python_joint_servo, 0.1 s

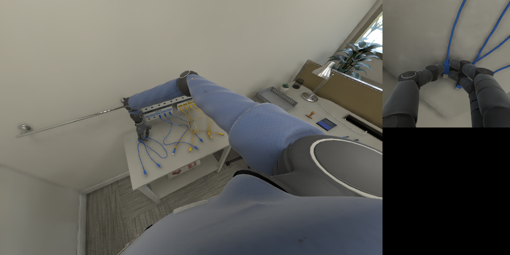R joints 77 8 -111 63 -63 -2 8, 853 23 25, 0 0 -100, -75 66 0, 10, tips 0 -16 175, 15 16 177, -15 16 177. Torso joints 893. Base. Head -27 51. Camera 128 -38 923, 56 -28 -78, -45 -89 0
arm.servo_j([1.340, 0.142, -1.940, 1.097, -1.107, -0.031, 0.145])
arm.gripper.move(0.010)
arm.move_thumb(0.000, -0.016, 0.175)
arm.move_index(0.015, 0.016, 0.177)
arm.move_middle(-0.015, 0.016, 0.177)
torso.move(0.893)
base.move(0.000, 0.000, 0.000)
head.move(-0.470, 0.889)

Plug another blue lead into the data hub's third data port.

arm.servo_j([1.338, 0.141, -1.941, 1.092, -1.105, -0.031, 0.143])
arm.gripper.move(0.000)
arm.move_thumb(0.000, -0.007, 0.171)
arm.move_index(0.015, 0.008, 0.174)
arm.move_middle(-0.015, 0.009, 0.175)
